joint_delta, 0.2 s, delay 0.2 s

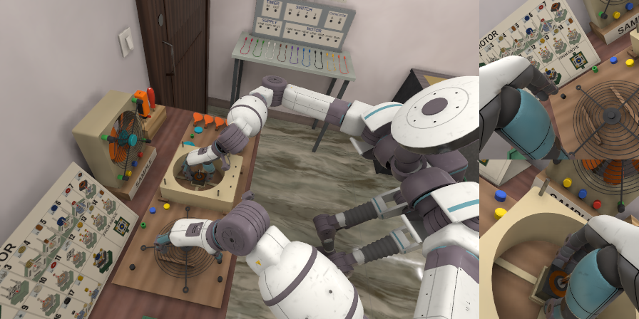R joints 119 46 -78 107 51 -91 78, 820 -189 870, -1 0 -100, 94 -35 -1, 46, tips 21 24 153, 34 91 155, 9 91 155. L joints 133 45 -80 94 77 -72 30, 863 164 1018, 0 0 -100, -94 34 0, 119, tips 22 14 152, 30 -130 154, 6 -130 154. Torso joints 272. Base. Camera 860 443 1697, -20 -64 -74, -98 17 11

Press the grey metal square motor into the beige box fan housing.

R499500500500500501500519t500492501i500510500m500510500
